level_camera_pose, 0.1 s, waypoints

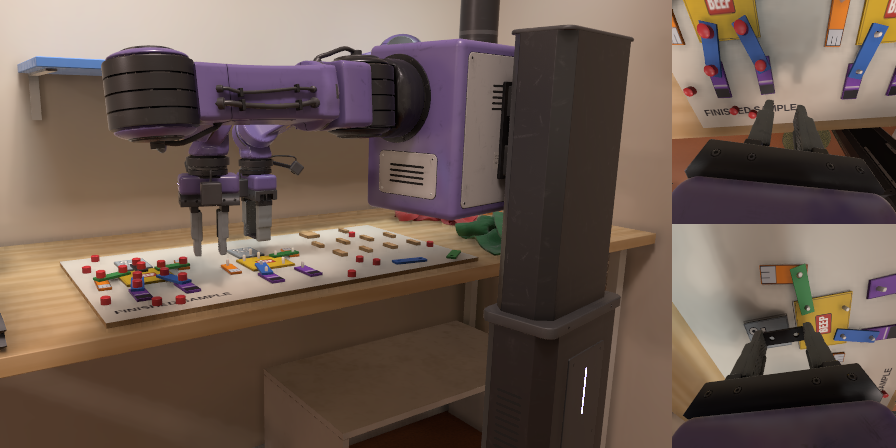R -161 261 1215, 0 100 0, 54 -1 -84, 52. L -208 236 976, 0 100 0, 95 0 31, 30. Base. Camera 321, 0 19 98, 100 -1 0
R460565554500600500554499416052 L448559494500600500595500531030 B500500500

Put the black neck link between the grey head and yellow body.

R459566549500600500558500419042 L448559494500600500595500532030 B501500500
